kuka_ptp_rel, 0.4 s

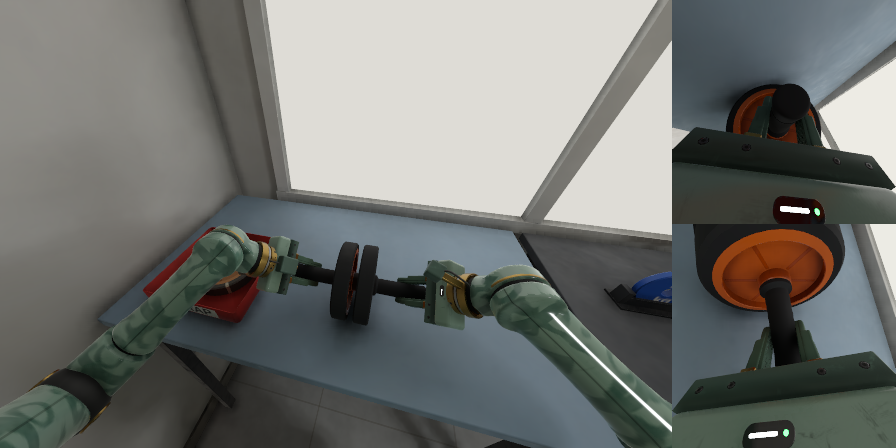R joints 40 36 -38 124 75 -81 -19, 492 -77 84, 43 61 -66, 86 -5 51, 31. L joints 32 35 -23 118 86 -84 -40, 508 126 78, 40 -65 -65, 83 -4 55, 32. Torso joints 269. Base. Head 10 38. Camera 180 15 496, 77 14 -62, 17 -98 0

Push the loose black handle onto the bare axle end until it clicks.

R: PTP_REL {A1 -0.01, A2 0.07, A3 0.04, A4 -0.10, A5 0.09, A6 0.08, A7 -0.21}
R: GRIP(70.2)
L: PTP_REL {A1 0.13, A2 -0.01, A3 -0.10, A4 -0.05, A5 0.05, A6 -0.09, A7 0.15}
L: GRIP(74.7)
